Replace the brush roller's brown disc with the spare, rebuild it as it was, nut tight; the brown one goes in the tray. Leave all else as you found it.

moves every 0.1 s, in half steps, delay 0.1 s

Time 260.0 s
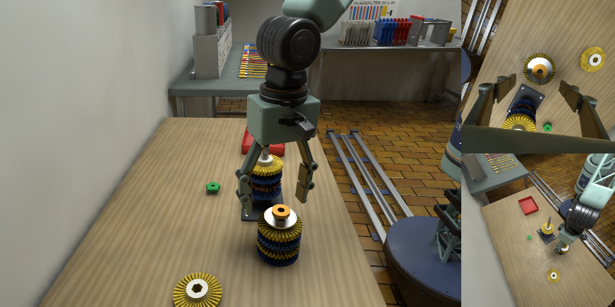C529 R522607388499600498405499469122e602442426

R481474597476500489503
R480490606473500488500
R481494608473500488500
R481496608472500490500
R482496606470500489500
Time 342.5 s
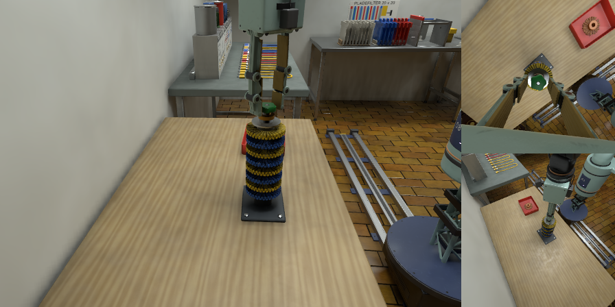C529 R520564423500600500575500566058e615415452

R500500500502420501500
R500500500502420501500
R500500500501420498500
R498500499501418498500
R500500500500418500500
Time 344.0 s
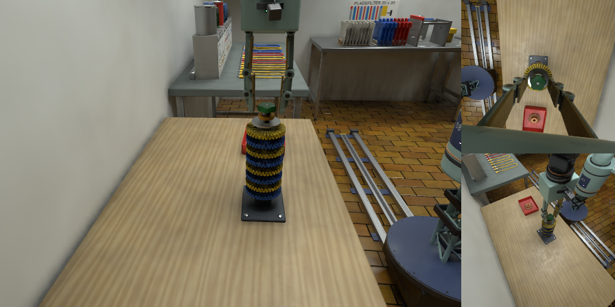C529 R519564423500600500400500509058e615416452

R500500500500420500500
R500500500500420500500
R500500500500418500500
R500500500500418500500
R500500500500420500500
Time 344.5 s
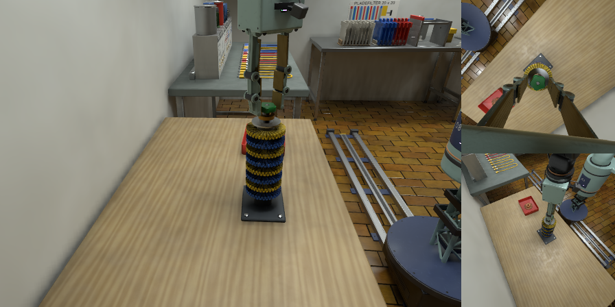C529 R519564423500600500423500437058e615416452

R500500500500422500500
R500500500500428500500
R500500500499440502500
R500500500499464502500
R500500500500486500500
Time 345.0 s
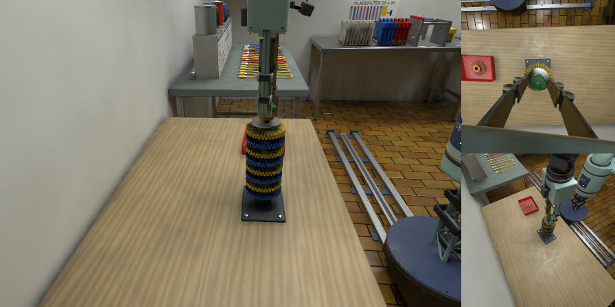C529 R519564423500600500481500402058e615416452

R500500500
R500500500500502500469
hold
R500500500
hold
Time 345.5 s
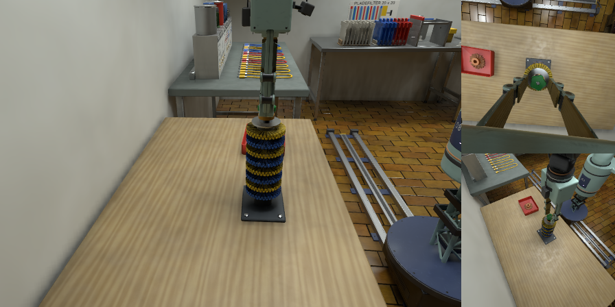C529 R520564423500600500487500401055e615415452

hold
hold
R500500500500502500500
R500500500500528500500
R500500500500560500500
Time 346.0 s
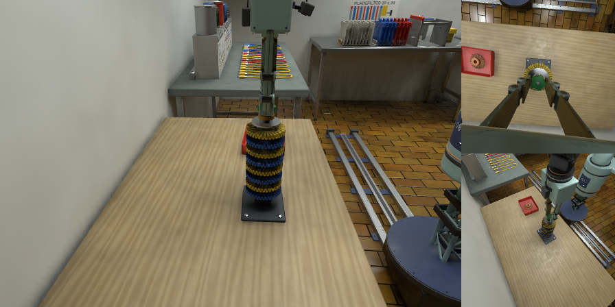C529 R520564423500600500487500401041e615415452

R500500500500578500500
R500500500500580500500
R500500500500580500500
R500500500500582500500
R500500500500582500500
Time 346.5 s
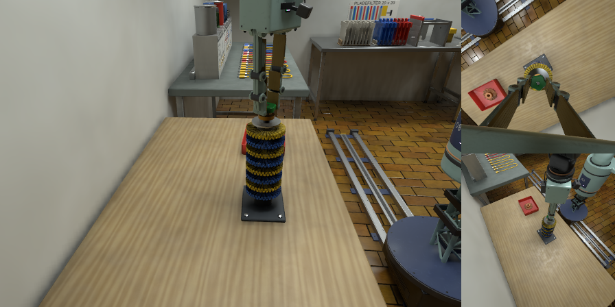C529 R520564423500600500422500438041e615415452

R500500500500580500500
R500500500500580500500
R500500500500580500500
R500500500500580500500
R500500500500582500500
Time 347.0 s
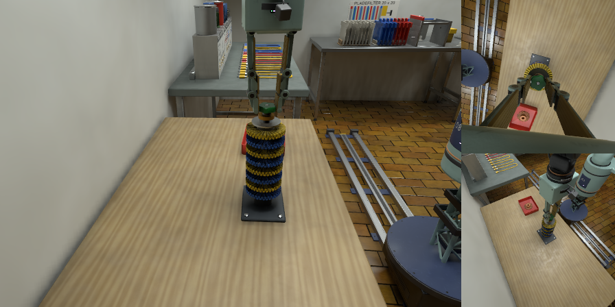C529 R520564423500600501400500503041e615416452

R498500499499582502500
R498500499499580502500
R498500499499580502500
R498500499499580502500
R498500499499580502500
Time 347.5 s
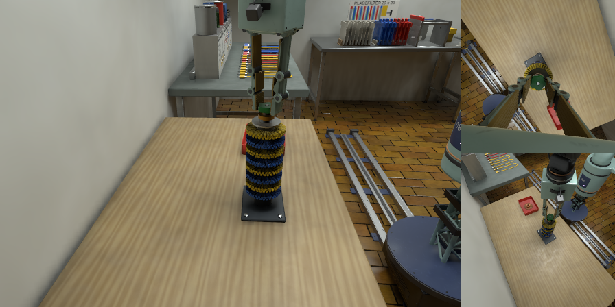C529 R520564423500600501430500572041e615416452

R498500499499582502500
R498500499499582502500
R498500499499580502500
R498500499499580502500
R498500499499582502500
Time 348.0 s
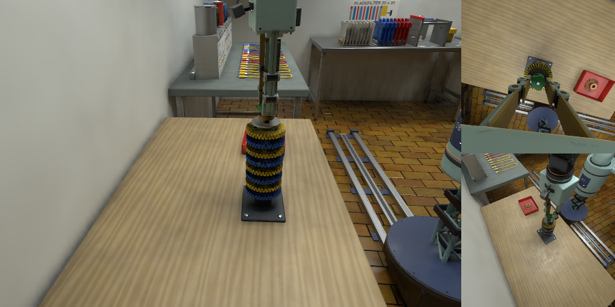C529 R520564423501600500500500600041e615416452

R498500499499582502500
R498500499501580503500
R498500499501580503500
R498500499499580502500
R498500499500582500500
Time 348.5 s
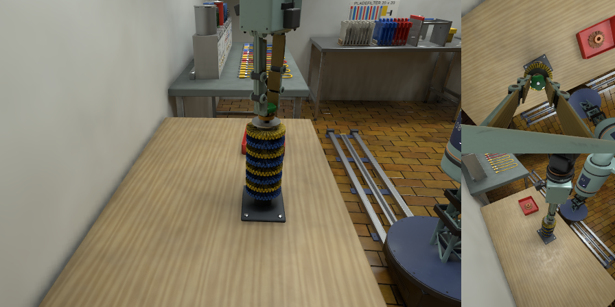C529 R520564423500600500570500571041e615416452

R500500500500582500500
R500500500500580500500
R500500500500580500500
R500500500500580500500
R500500500500582500500
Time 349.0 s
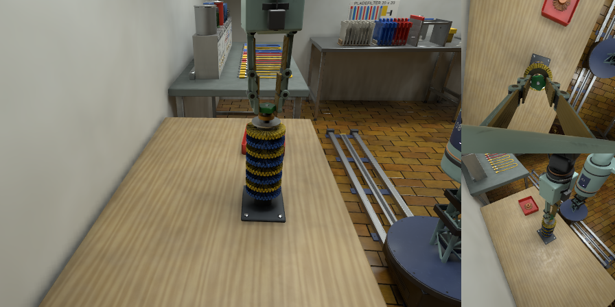C529 R520564423500600500600500501041e615416452

R500500500500582500500
R500500500500580500500
R500500500500580500500
R500500500500572500500
R500500500500562500500
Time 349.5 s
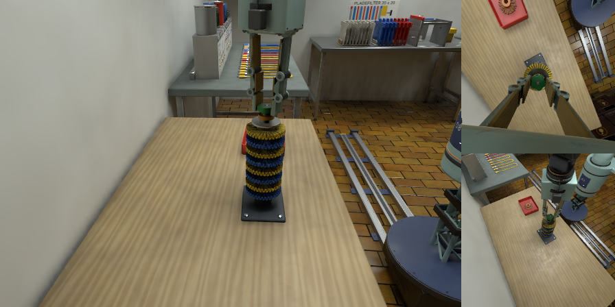C529 R520564423500600500572500431041e615416452

R500500500500540500500
hold
R500500500500502500500
hold
R500500500500500500517
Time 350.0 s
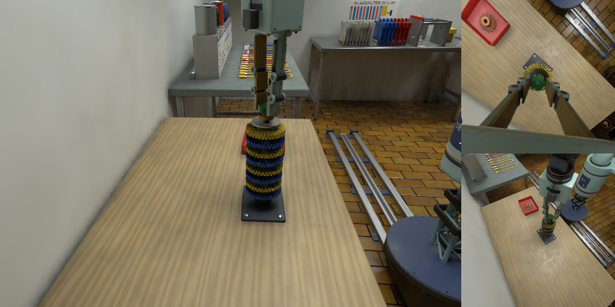C529 R520564423500600500548500412041e615416452

hold
hold
hold
hold
R500500500500476500500
